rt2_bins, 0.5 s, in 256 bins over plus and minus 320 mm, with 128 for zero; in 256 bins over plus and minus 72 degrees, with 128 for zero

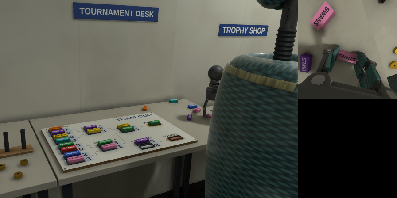R 622 -551 14, 1 0 -100, -81 -59 -1, 55. Base. Camera -266 729 545, 71 -64 -29, -66 -75 5

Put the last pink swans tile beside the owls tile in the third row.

0 128 129 138 128 128 127 154 128 128 128
